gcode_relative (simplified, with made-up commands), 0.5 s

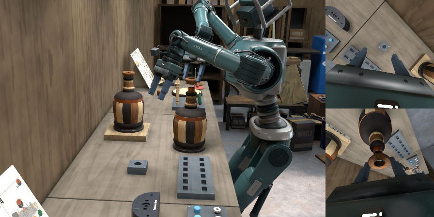R 308 86 317, 21 37 -90, -87 50 0, 57. L 432 379 314, 36 21 -91, 51 -86 0, 71. Base. Camera 314 1689 634, 7 -96 -27, -100 -8 2

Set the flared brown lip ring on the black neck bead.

T1 G91 G1 X0.0 Y-0.9 Z-18.6 A0.0 B0.0 C0.0 S47.5
